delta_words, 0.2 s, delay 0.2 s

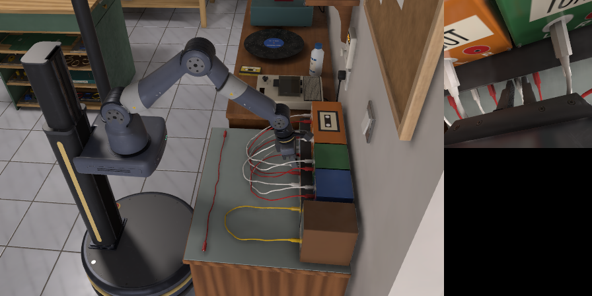R 215 1104 1101, 29 96 -4, -12 0 -99, 18. Base. Camera 1154, -3 68 73, 100 5 0

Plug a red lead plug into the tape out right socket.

R left 68 up 28 away 25 ccw 15 B500500500
